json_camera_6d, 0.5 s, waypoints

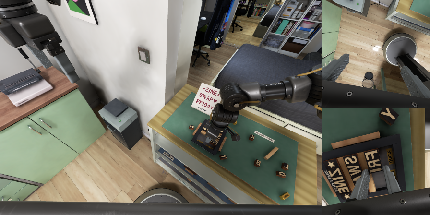R 248 156 653, 0 64 77, -61 61 -51, 30. L -266 -98 329, 0 64 77, 85 41 -33, 110. Camera 640, 0 -64 -77
{"right": {"position": [0.248, 0.156, 0.653], "rotation": [0.793, 0.467, -0.392, -0.610, 0.607, -0.509], "gripper": 0.030}, "left": {"position": [-0.266, -0.098, 0.329], "rotation": [0.526, -0.656, 0.542, 0.851, 0.406, -0.334], "gripper": 0.110}}

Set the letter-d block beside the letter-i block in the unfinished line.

{"right": {"position": [0.253, 0.148, 0.644], "rotation": [0.771, 0.487, -0.411, -0.637, 0.591, -0.495], "gripper": 0.030}, "left": {"position": [-0.266, -0.099, 0.329], "rotation": [0.525, -0.656, 0.542, 0.851, 0.406, -0.334], "gripper": 0.110}}
